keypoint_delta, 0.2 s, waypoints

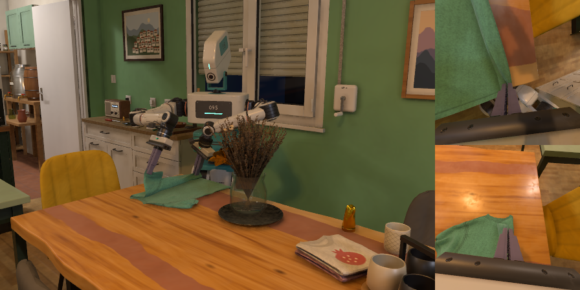R -310 471 1715, -35 88 -32, -64 2 77, 3. L -109 541 1957, -27 92 28, -63 -38 68, 4. Base. Camera 1342, 0 20 98, 100 0 0

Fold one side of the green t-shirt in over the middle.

R501500497495500507501500500 L501501500496497504502501498 B500500500
